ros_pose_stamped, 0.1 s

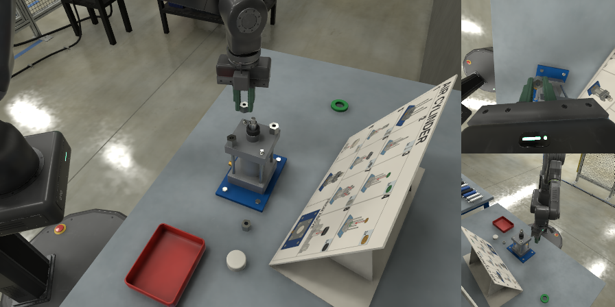R 647 -38 144, 0 0 -100, 92 -39 0, 18. Base. Camera 501 -616 660, 12 64 -76, 97 -23 -4
pose: {position: {x: 0.6472, y: -0.0378, z: 0.1443}, orientation: {x: 0.834, y: 0.551, z: -0.003, w: 0.001}}
gripper: {position: 0.0182}
base: {forward: 0.0000, left: 0.0000, turn_left: 0.000}

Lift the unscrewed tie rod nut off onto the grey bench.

pose: {position: {x: 0.6511, y: -0.0189, z: 0.1085}, orientation: {x: 0.934, y: 0.357, z: 0.003, w: 0.001}}
gripper: {position: 0.0002}
base: {forward: -0.0003, left: 0.0000, turn_left: 0.000}
